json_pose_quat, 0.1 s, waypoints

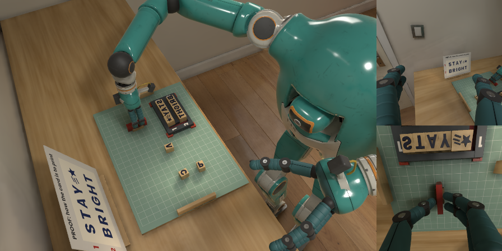R 459 -423 53, 1 0 -100, 26 97 0, 14, tips 0 -15 146, 12 15 147, -12 17 147. L 519 135 382, 77 -54 -35, -58 -82 0, 126, tips 0 75 145, 12 -74 147, -12 -74 147. Base. Camera 760 251 904, -38 -49 -78, -75 66 -5
{"right": {"position": [0.459, -0.423, 0.053], "rotation": [0.003, 0.130, 0.991, 0.001], "gripper": 0.014, "thumb": [0.000, -0.015, 0.146], "index": [0.012, 0.015, 0.147], "middle": [-0.012, 0.017, 0.147]}, "left": {"position": [0.519, 0.135, 0.382], "rotation": [0.173, 0.782, -0.248, 0.545], "gripper": 0.126, "thumb": [0.000, 0.075, 0.145], "index": [0.012, -0.074, 0.147], "middle": [-0.012, -0.074, 0.147]}, "base": [0.000, 0.000, 0.000]}

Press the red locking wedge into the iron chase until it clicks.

{"right": {"position": [0.459, -0.423, 0.045], "rotation": [-0.001, 0.131, 0.991, -0.001], "gripper": 0.007, "thumb": [0.000, -0.011, 0.146], "index": [0.012, 0.010, 0.147], "middle": [-0.012, 0.012, 0.147]}, "left": {"position": [0.519, 0.135, 0.383], "rotation": [0.172, 0.783, -0.248, 0.544]}, "base": [-0.001, 0.000, 0.000]}
